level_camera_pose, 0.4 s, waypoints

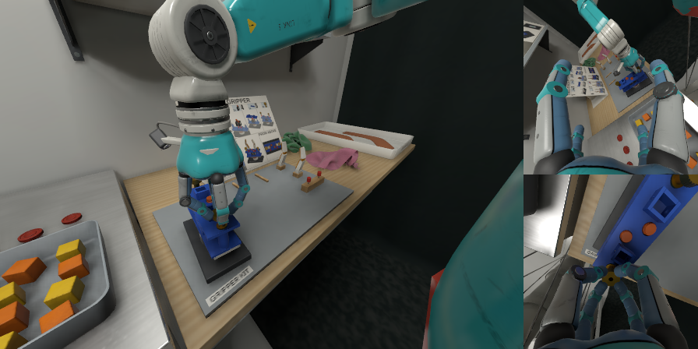R -66 179 216, 1 100 0, 92 -1 38, 18, tips 0 -15 122, 16 0 122, 0 16 122, -16 0 122. L -298 -84 101, 66 46 60, 67 0 -74, 126, tips 0 73 123, 73 0 123, 0 -73 123, -73 0 123. Base. Head -42 28. Camera 1181, 0 47 88, 100 0 0
R483545304501600500592499538018t500500500i500500500m500500500r500500500 L425479275566546560567500426126t500500500i500500500m500500500r500500500 B500500500 E500500

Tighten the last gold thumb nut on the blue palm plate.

R484545304501600500600499501003t500518489i473500482m500474483r524500484 L426479275
